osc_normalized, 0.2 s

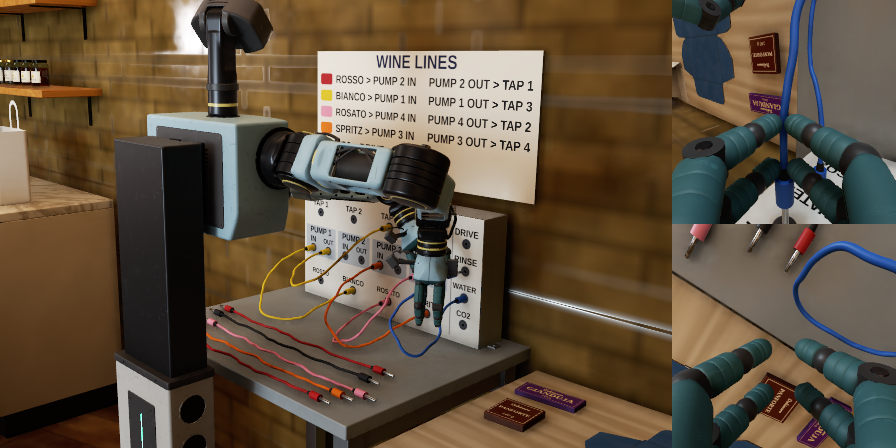R 303 -354 146, 0 0 -100, 82 57 0, 15, tips 19 -16 131, 19 15 131, -19 16 131, -19 -16 131. L 444 -259 188, 0 -64 -77, 2 77 -64, 1, tips 19 8 132, 19 -9 133, -19 -10 132, -19 10 132. Base. Camera -872 -1325 663, 67 71 -21, 73 -68 1

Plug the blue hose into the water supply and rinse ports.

[0.000, 0.000, 0.000, 0.000, 0.000, 0.000, 0.72, 0.000, 0.000, 0.000, 0.000, 0.000, 0.000, 0.000, 0.000, 0.000, 0.000, 0.000, 0.000, 0.033, -0.006, -0.011, 0.002, -0.004, 0.006, 1.00, 0.000, 0.000, 0.000, 0.000, 0.000, 0.000, 0.000, 0.000, 0.000, 0.000, 0.000, 0.000, 0.000, 0.000, 0.000]
